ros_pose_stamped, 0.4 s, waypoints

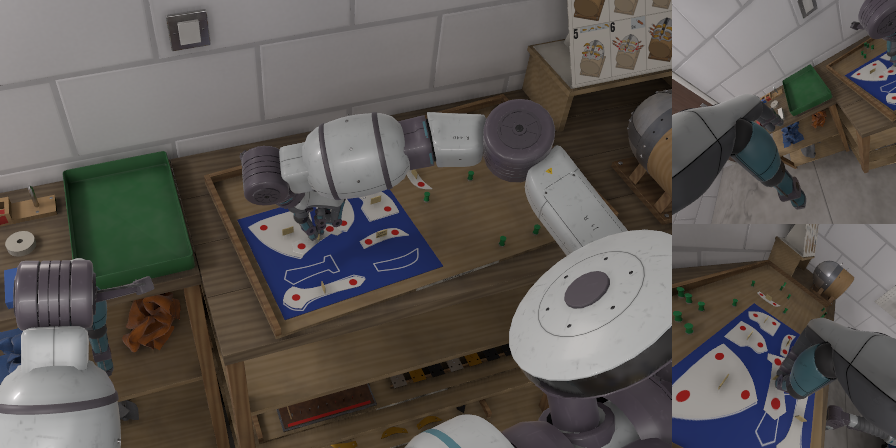R 775 86 91, 2 -1 -100, -1 -100 1, 0, tips 22 45 153, 26 61 154, 9 56 78. L 561 562 310, 0 0 -100, -100 0 0, 119, tips 21 14 152, 30 -130 154, 6 -130 154. Base. Camera -179 544 1221, 61 -32 -72, -45 -89 1
right_pose: {position: {x: 0.7747, y: 0.0860, z: 0.0912}, orientation: {x: 1.000, y: -0.006, z: 0.008, w: 0.004}}
right_gripper: {position: 0.0000}
right_thumb: {thumb_x: 0.0216, thumb_y: 0.0448, thumb_z: 0.1533}
right_index: {index_x: 0.0261, index_y: 0.0609, index_z: 0.1539}
right_middle: {middle_x: 0.0089, middle_y: 0.0558, middle_z: 0.0782}
left_pose: {position: {x: 0.5609, y: 0.5624, z: 0.3096}, orientation: {x: 0.707, y: -0.707, z: -0.001, w: 0.000}}
left_gripper: {position: 0.1190}
left_thumb: {thumb_x: 0.0214, thumb_y: 0.0135, thumb_z: 0.1519}
left_index: {index_x: 0.0299, index_y: -0.1296, index_z: 0.1536}
left_middle: {middle_x: 0.0058, middle_y: -0.1301, middle_z: 0.1545}
base: {forward: 0.0000, left: 0.0000, turn_left: 0.000}

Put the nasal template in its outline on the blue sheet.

right_pose: {position: {x: 0.7445, y: 0.1157, z: 0.0478}, orientation: {x: 0.990, y: -0.138, z: 0.002, w: 0.003}}
right_thumb: {thumb_x: 0.0240, thumb_y: 0.0584, thumb_z: 0.1490}
right_index: {index_x: 0.0272, index_y: 0.0533, index_z: 0.1512}
right_middle: {middle_x: 0.0089, middle_y: 0.0549, middle_z: 0.0790}
left_pose: {position: {x: 0.5610, y: 0.5626, z: 0.3098}, orientation: {x: 0.707, y: -0.707, z: 0.000, w: 0.000}}
base: {forward: 0.0002, left: -0.0004, turn_left: -0.001}
